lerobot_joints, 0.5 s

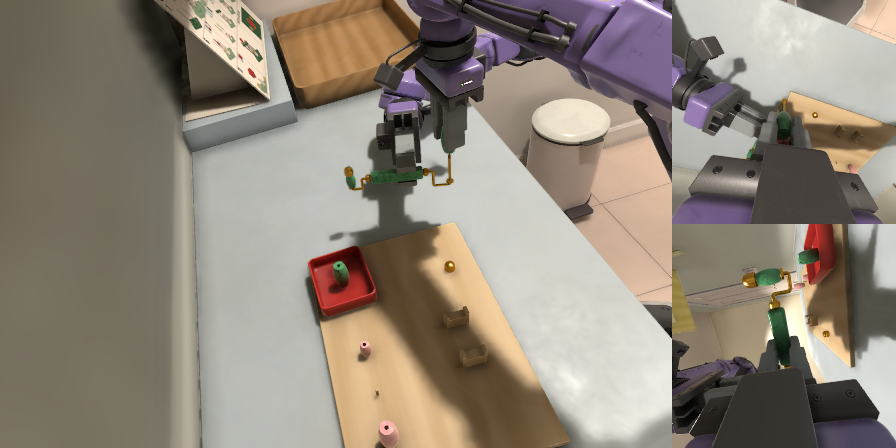R joints 72 35 107 86 -7 -54 23, 540 51 109, -8 100 -2, -1 -2 -100, 19. L joints 139 18 63 85 103 107 48, 475 49 175, -1 -1 -100, -46 89 -1, 21. Torso joints 597. Base. Camera 476 623 604, 23 -67 -71, -97 -15 -18
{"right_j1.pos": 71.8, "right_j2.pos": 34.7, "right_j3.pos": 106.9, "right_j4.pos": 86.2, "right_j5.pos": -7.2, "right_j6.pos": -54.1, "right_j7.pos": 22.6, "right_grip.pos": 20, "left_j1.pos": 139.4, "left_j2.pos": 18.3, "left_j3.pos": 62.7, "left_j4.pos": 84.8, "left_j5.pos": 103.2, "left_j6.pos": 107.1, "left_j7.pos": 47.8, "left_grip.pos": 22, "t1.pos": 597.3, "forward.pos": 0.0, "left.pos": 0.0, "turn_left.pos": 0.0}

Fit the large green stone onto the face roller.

{"right_j1.pos": 71.8, "right_j2.pos": 34.7, "right_j3.pos": 106.9, "right_j4.pos": 86.2, "right_j5.pos": -7.2, "right_j6.pos": -54.1, "right_j7.pos": 22.6, "right_grip.pos": 0, "left_j1.pos": 138.2, "left_j2.pos": 19.0, "left_j3.pos": 62.7, "left_j4.pos": 86.8, "left_j5.pos": 103.0, "left_j6.pos": 104.8, "left_j7.pos": 49.8, "left_grip.pos": 14, "t1.pos": 597.4, "forward.pos": 0.2, "left.pos": 0.0, "turn_left.pos": 0.0}
